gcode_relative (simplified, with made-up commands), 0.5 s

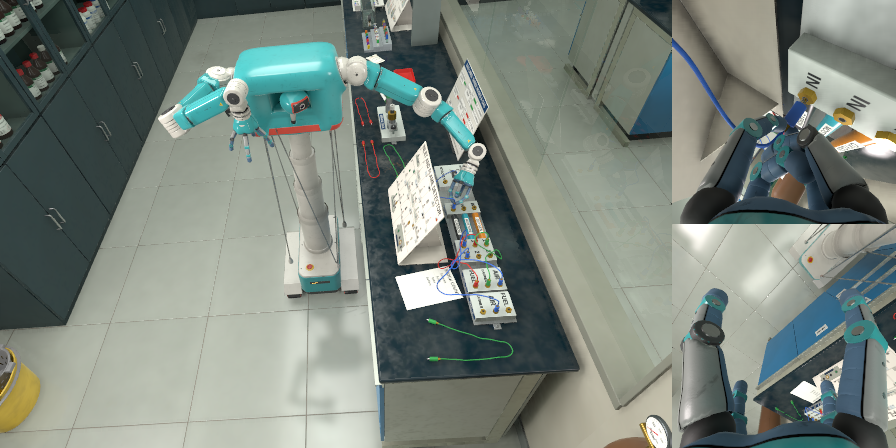R 401 -121 1290, 0 0 -100, 0 100 0, 126, tips 0 -73 123, 72 0 123, 0 72 123, -72 0 123. L 409 639 933, 60 -47 -65, -54 36 -76, 0, tips 0 -17 96, 6 0 122, 0 17 68, -10 0 124. Base. Camera 1650 225 2226, -67 -4 -74, 3 100 -8

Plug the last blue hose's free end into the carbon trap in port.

T2 G91 G1 X-0.2 Y-0.4 Z-0.3
